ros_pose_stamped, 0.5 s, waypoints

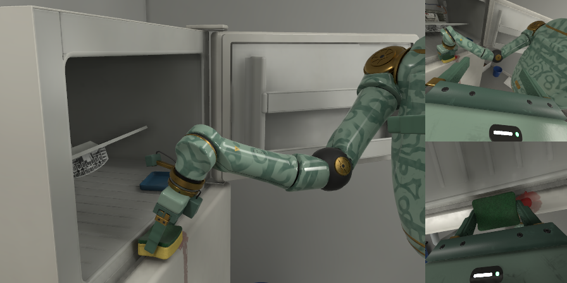R 600 -305 -5, 29 -31 -91, -70 -71 2, 81. L 384 116 277, -28 -94 -19, -96 27 4, 110. Camera 880 424 365, -47 -85 -22, -88 48 0
right_pose: {position: {x: 0.6002, y: -0.3053, z: -0.0051}, orientation: {x: 0.903, y: -0.371, z: 0.198, w: 0.089}}
right_gripper: {position: 0.0812}
left_pose: {position: {x: 0.3837, y: 0.1157, z: 0.2767}, orientation: {x: 0.476, y: -0.606, z: 0.371, w: 0.519}}
left_gripper: {position: 0.1100}

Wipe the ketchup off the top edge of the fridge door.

right_pose: {position: {x: 0.5624, y: -0.3437, z: -0.0063}, orientation: {x: 0.903, y: -0.370, z: 0.200, w: 0.087}}
right_gripper: {position: 0.0800}
left_pose: {position: {x: 0.3835, y: 0.1156, z: 0.2767}, orientation: {x: 0.475, y: -0.606, z: 0.371, w: 0.519}}
